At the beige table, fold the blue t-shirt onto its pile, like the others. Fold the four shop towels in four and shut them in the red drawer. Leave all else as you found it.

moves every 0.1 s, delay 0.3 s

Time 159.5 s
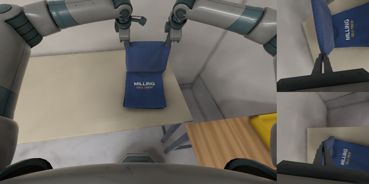C555 R546603404500588547500547412008e616546327 L487603404500588547500547412007e411544336 E500555

R500529463505500500500e514519490 L500529463505500500500e491550495
R499528463505500500500 L499529463505500500500e493568492
R500529464505500500500 L499528464505499499500e496575489
R499527467504500500500 L499526468505499500500e498571487
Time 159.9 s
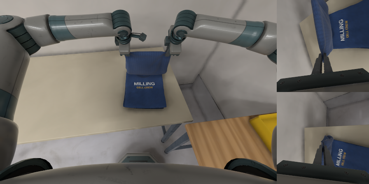C555 R546612393500586551500551414008e622552324 L487612393500586551500551414007e406550334 E500555

R499524471504500500500 L499523472505499500500e500560487
R499519477 L499519478e501545489
R500514483502500500500 L499514483503500500500e501532491
L499508489e501520494
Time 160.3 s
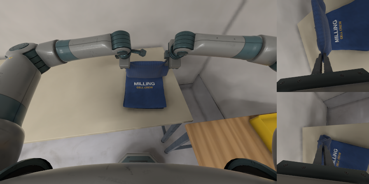C555 R546621383500583555500555417008e626558321 L487621383500584555500555416007e404570332 E500555

R500503494
hold
R499500498
hold
